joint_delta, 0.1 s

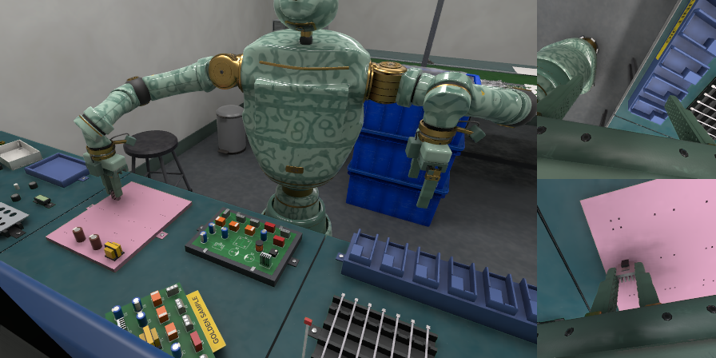R joints 20 76 -12 102 113 -113 -114, 407 -495 29, -1 0 -100, 23 97 0, 23. L joints 96 69 -72 122 144 -130 12, 405 311 171, -1 0 -100, 100 1 -1, 110. Torso joints 286. Base. Camera 1070 102 574, -82 -17 -54, -21 98 2

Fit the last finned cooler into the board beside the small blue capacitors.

R502501499502503498503495 B500500500
